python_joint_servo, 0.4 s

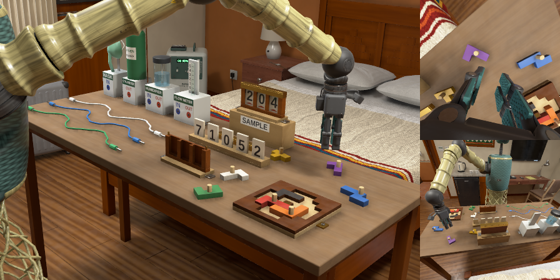R joints 121 19 4 64 -16 -57 37, 933 -434 118, 0 0 -100, -67 -74 -1, 34. Torso joints 608. Camera -189 -1414 665, 54 76 -36, 82 -57 1
arm.servo_j([2.114, 0.327, 0.075, 1.115, -0.272, -0.996, 0.638])
arm.gripper.move(0.034)
torso.move(0.608)

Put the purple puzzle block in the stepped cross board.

arm.servo_j([1.962, 0.268, 0.085, 0.856, -0.198, -1.090, 0.755])
